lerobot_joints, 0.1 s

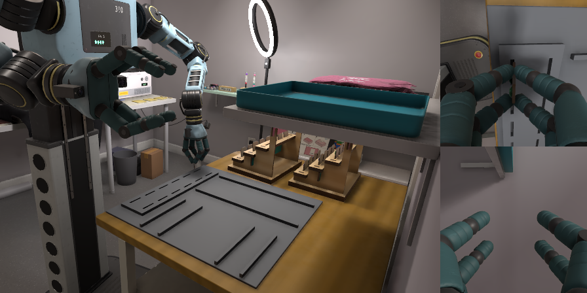R joints 54 96 -80 119 -64 -30 148, 552 -389 403, 99 14 -1, 1 0 100, 48, tips 18 -32 131, 19 32 131, -19 32 131, -19 -32 131. L joints 32 66 -84 124 -145 63 60, 295 226 62, 12 -2 -99, 98 -18 12, 0, tips 19 7 130, 19 -7 131, -19 -7 130, -19 7 130. Torso joints 806. Base. Camera 785 -735 470, -36 88 -31, 92 40 5
{"right_j1.pos": 53.5, "right_j2.pos": 95.8, "right_j3.pos": -80.4, "right_j4.pos": 118.5, "right_j5.pos": -63.8, "right_j6.pos": -29.9, "right_j7.pos": 147.6, "right_grip.pos": 43, "right_thumb_x.pos": 18.5, "right_thumb_y.pos": -32.1, "right_thumb_z.pos": 131.2, "right_index_x.pos": 18.6, "right_index_y.pos": 32.0, "right_index_z.pos": 131.0, "right_middle_x.pos": -18.6, "right_middle_y.pos": 32.0, "right_middle_z.pos": 130.7, "right_ring_x.pos": -18.6, "right_ring_y.pos": -31.5, "right_ring_z.pos": 130.9, "left_j1.pos": 31.9, "left_j2.pos": 65.9, "left_j3.pos": -83.6, "left_j4.pos": 124.4, "left_j5.pos": -145.2, "left_j6.pos": 63.2, "left_j7.pos": 59.9, "left_grip.pos": 0, "left_thumb_x.pos": 18.5, "left_thumb_y.pos": 7.3, "left_thumb_z.pos": 130.2, "left_index_x.pos": 18.6, "left_index_y.pos": -6.6, "left_index_z.pos": 130.6, "left_middle_x.pos": -18.6, "left_middle_y.pos": -6.9, "left_middle_z.pos": 130.5, "left_ring_x.pos": -18.6, "left_ring_y.pos": 7.1, "left_ring_z.pos": 130.4, "t1.pos": 806.1, "forward.pos": 0.0, "left.pos": 0.0, "turn_left.pos": 0.0}

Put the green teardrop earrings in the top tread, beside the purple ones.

{"right_j1.pos": 53.5, "right_j2.pos": 95.7, "right_j3.pos": -80.3, "right_j4.pos": 118.5, "right_j5.pos": -63.7, "right_j6.pos": -29.8, "right_j7.pos": 147.5, "right_grip.pos": 43, "right_thumb_x.pos": 18.5, "right_thumb_y.pos": -32.3, "right_thumb_z.pos": 131.3, "right_index_x.pos": 18.6, "right_index_y.pos": 31.9, "right_index_z.pos": 131.0, "right_middle_x.pos": -18.6, "right_middle_y.pos": 32.7, "right_middle_z.pos": 130.7, "right_ring_x.pos": -18.6, "right_ring_y.pos": -31.6, "right_ring_z.pos": 131.0, "left_j1.pos": 35.8, "left_j2.pos": 70.9, "left_j3.pos": -80.0, "left_j4.pos": 126.4, "left_j5.pos": -137.2, "left_j6.pos": 63.7, "left_j7.pos": 54.7, "left_grip.pos": 0, "left_thumb_x.pos": 18.4, "left_thumb_y.pos": -1.6, "left_thumb_z.pos": 126.1, "left_index_x.pos": 18.6, "left_index_y.pos": 8.0, "left_index_z.pos": 122.9, "left_middle_x.pos": -18.6, "left_middle_y.pos": 7.7, "left_middle_z.pos": 123.4, "left_ring_x.pos": -18.6, "left_ring_y.pos": -6.8, "left_ring_z.pos": 123.5, "t1.pos": 806.1, "forward.pos": 0.1, "left.pos": 0.0, "turn_left.pos": 0.0}
